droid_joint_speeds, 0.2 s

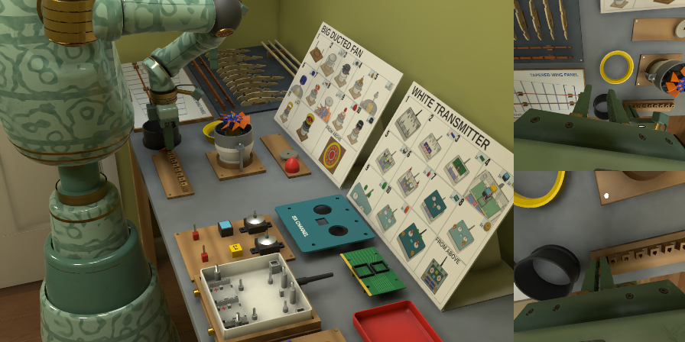R joints 86 -9 -131 107 -128 64 -73, 232 30 38, 0 -1 -100, 0 -100 1, 5. L joints 91 40 -102 115 111 -94 91, 392 151 195, 0 -1 -100, -24 -97 1, 28. Torso joints 446. Base. Camera 1 -1579 859, 24 84 -49, 95 -29 -3

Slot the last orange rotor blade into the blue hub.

[0.15, 0.03, 0.10, 0.14, 0.08, 0.06, -0.01, 0.98, 0.00, 0.00, 0.00, 0.00, 0.00, 0.00, 0.00, 0.74, 0.000, 0.000, 0.000, 0.00]
